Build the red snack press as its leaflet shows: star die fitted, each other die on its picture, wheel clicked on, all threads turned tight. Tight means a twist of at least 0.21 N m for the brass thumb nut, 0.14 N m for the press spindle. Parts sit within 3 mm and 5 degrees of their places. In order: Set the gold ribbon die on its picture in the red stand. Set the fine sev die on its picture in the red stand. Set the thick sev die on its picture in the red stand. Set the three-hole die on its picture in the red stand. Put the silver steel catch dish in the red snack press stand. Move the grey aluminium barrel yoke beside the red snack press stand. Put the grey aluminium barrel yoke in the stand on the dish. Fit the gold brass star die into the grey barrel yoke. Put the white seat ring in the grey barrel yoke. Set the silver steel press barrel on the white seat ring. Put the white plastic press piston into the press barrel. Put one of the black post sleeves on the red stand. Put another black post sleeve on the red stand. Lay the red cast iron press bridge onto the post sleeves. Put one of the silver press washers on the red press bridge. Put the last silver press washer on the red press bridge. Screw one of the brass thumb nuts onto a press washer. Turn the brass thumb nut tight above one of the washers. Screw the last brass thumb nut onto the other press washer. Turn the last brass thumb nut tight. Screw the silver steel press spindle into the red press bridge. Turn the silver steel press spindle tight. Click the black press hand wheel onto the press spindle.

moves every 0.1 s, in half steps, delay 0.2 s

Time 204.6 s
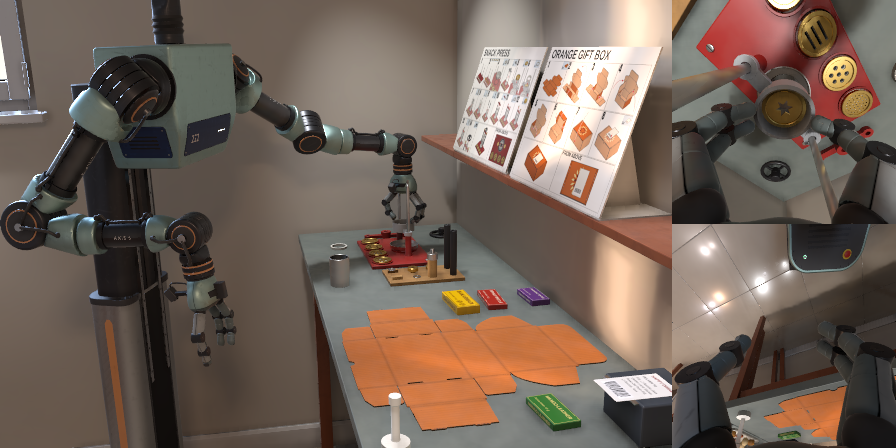C514 R435641563513599497524500597074t500454645i512545647m488545647e349578578 L548634772500600500419500559057t500536634i512464636m488461639e477559739

L499480498
L498488497
hold
hold
hold
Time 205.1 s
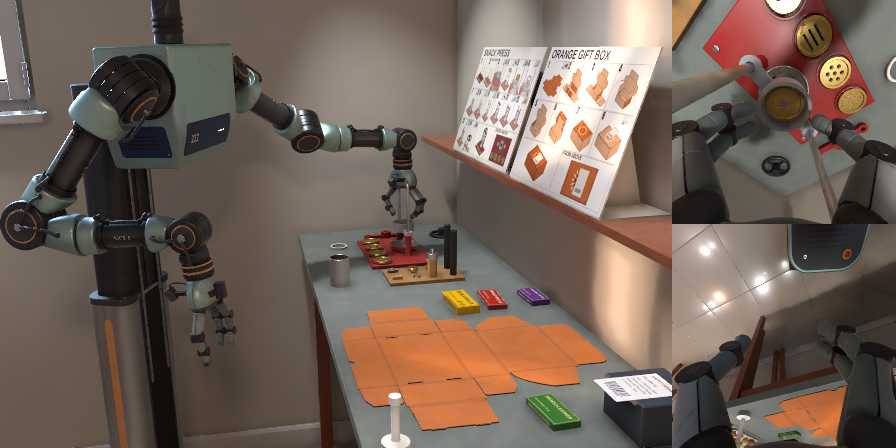C514 R435641563513599497524500597074t500454645i512545647m488545647e349578578 L548630772500600500419500559057t500538636i512463637m488464637e476559740

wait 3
L498496497
hold
hold
L481480508500498500500t500499499i500502498m500501498
L463466516500494497500t500498499i500501500m500501500
L439476525502494496500t500496499i500503500m500503500
L421500530500494497500t500499500i500501500m500501500
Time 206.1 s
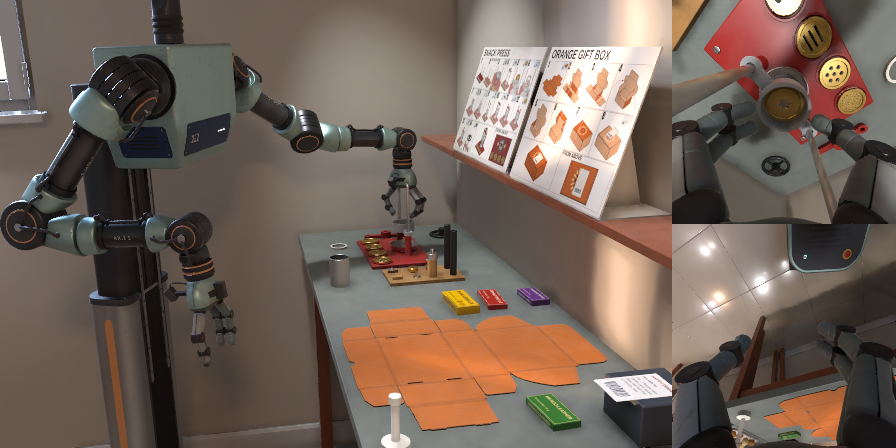C514 R435641562513599497524500597074t500454645i512545647m488545647e349578577 L546628773500600501418500558055t500537636i512464636m488465636e470558745

L415518532t500498500i500502499m500502499
L417528531t500496499i500504499m500504499
L417536531498498501500t500494498i500504498m500504498
L417540531t500503499i500498499m500498499
L415544532498500501500
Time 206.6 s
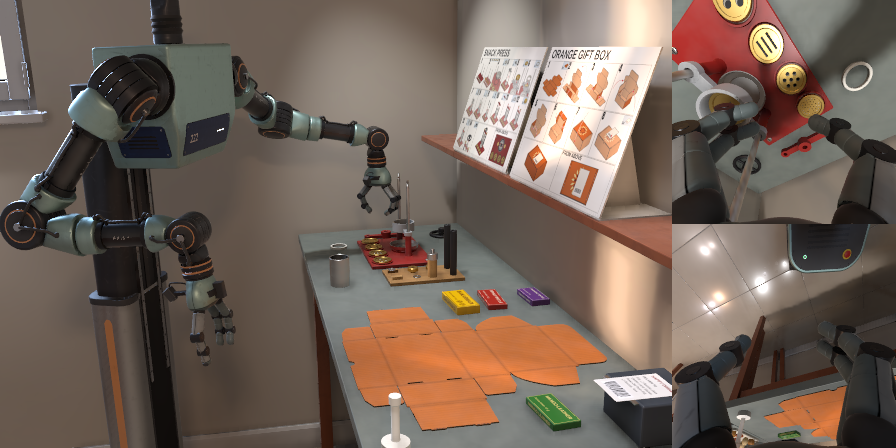C514 R435641563514599497524500597074t500454645i512545647m488545647e349578577 L527630781502600501416501555049t500533635i512467636m488467635e452550759

L418546533t500505500
L420552532498500501500
L427556529500500503500
L448550519
L468540510
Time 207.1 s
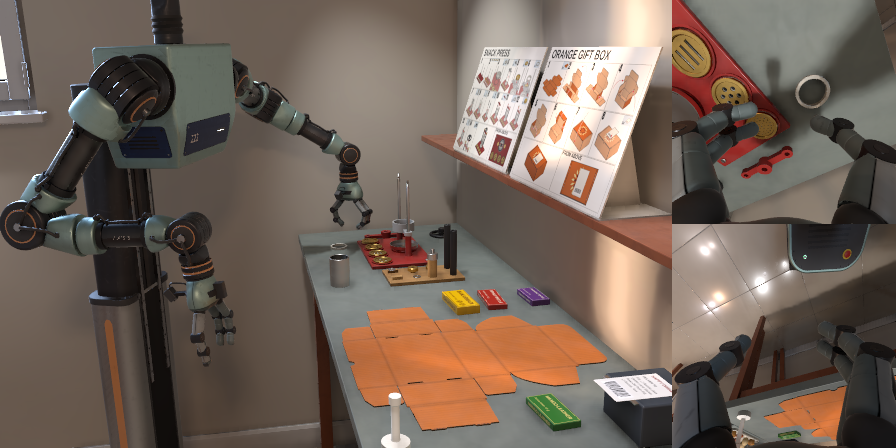C514 R435641563514599497524500597074t500454645i512545647m488545647e349578577 L503645791501600500416501554053t500536634i512465635m488466634e442542765

L483524504
L493512500
hold
hold
hold
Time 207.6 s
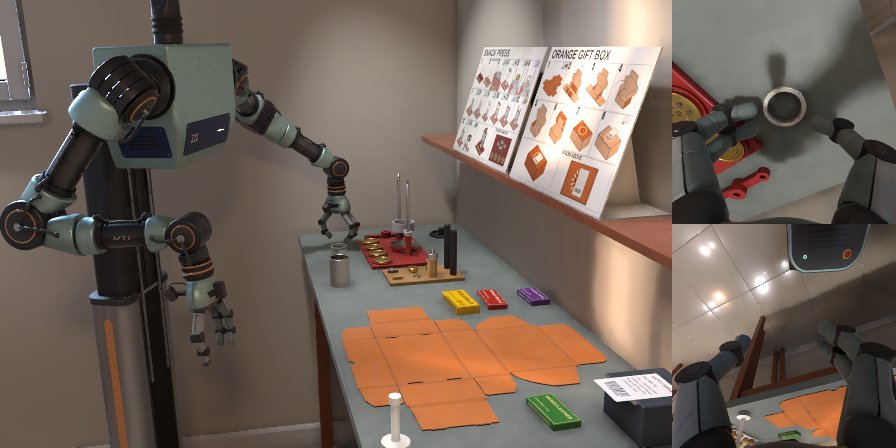C514 R435641563514599497524500597074t500454645i512545647m488545647e349578577 L496654793500600500416500554053t500536634i512465635m488466634e439548763

L497512500
L497526500
L498532497
L498528497t500497497i500504496m500504496
L499520498t500494496i500505496m500505496
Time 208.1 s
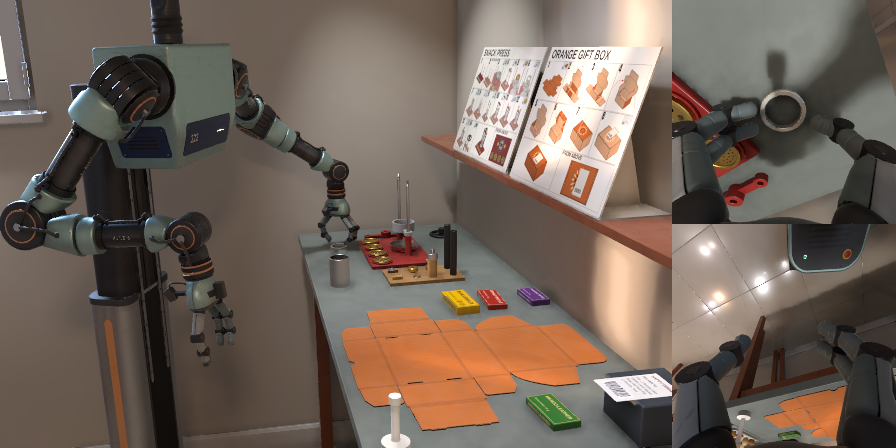C514 R435641563514599497524500597074t500454645i512545647m488545647e349578577 L496657793500600500416500554053t500536634i512465635m488465634e440555760

L499510498
Lt500500501i500499501m500500501
Lt500498501i500501501m500501501
L499504498t500495501i500502501m500503500
hold
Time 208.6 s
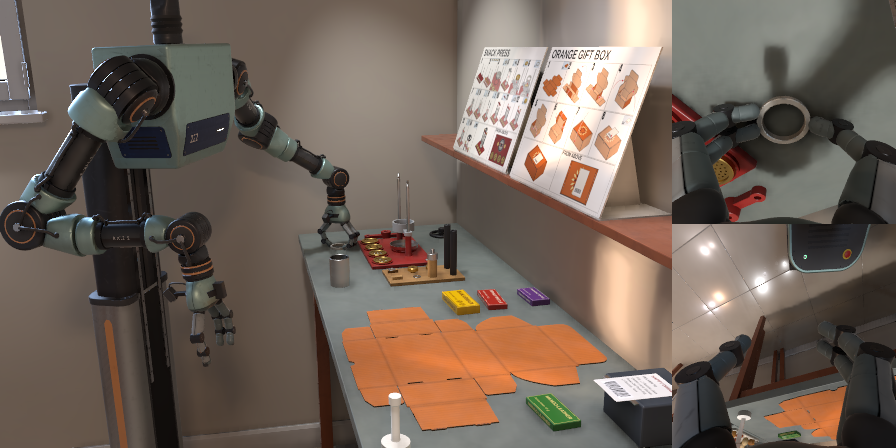C514 R435641562514599497524500597074t500454645i512545647m488545647e349578578 L496661793500600500416500554049t500534631i512468632m488468632e441558758

Lt500494498i500504499m500505498
Lt500495498
hold
L499498498
L498494497
L499486498
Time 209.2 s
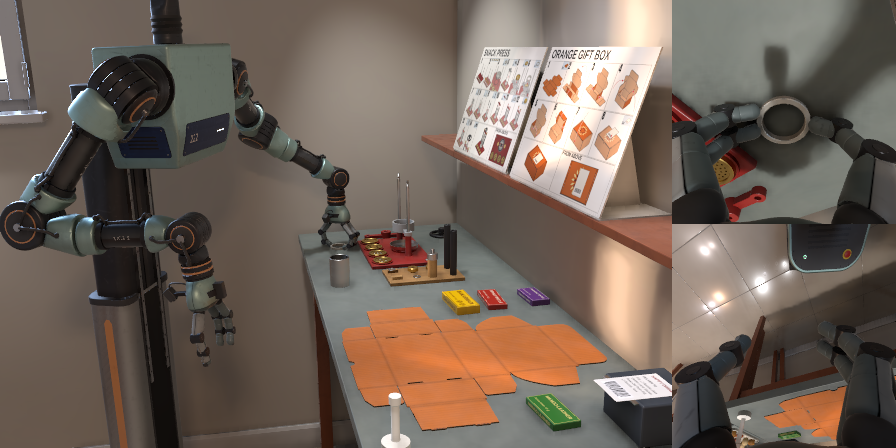C514 R435641562514599497524500597074t500454645i512545647m488545647e349578578 L496661793500600500416500554047t500533631i512469631m488469631e441558758

L502476499
L507456495
L516438491
L538428481499502498500
L560430470
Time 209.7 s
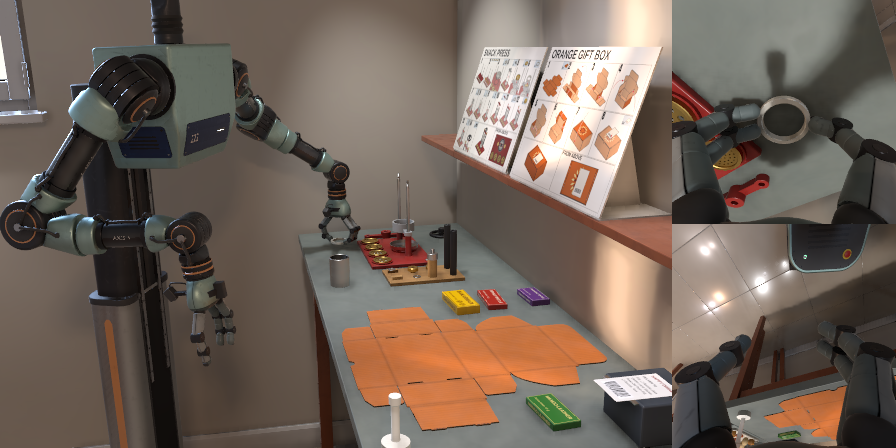C514 R435641563514599497524500597074t500454645i512545647m488545647e349578577 L498652793500600501416500554047t500533631i512469631m488469631e440548763

L576434466500500497500
L584440466500500497500
L586448462500502497500
L587454461500502497500
L581468466499504498500
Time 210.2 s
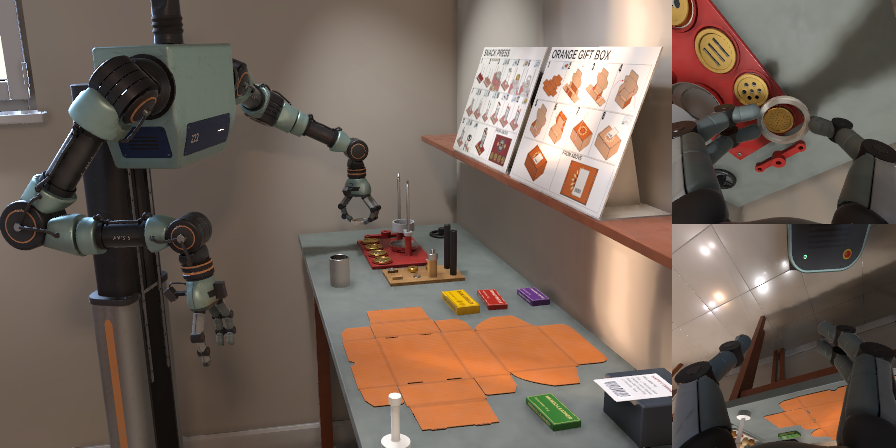C514 R435641563513599497524500597074t500454645i512545647m488545647e349578577 L519636784503600501417502555047t500533631i512469631m488469631e447545763

L579478467500504500500
L575490467501504502500
L572500467501506502500
L562506469501508502500
L547508477501506502500
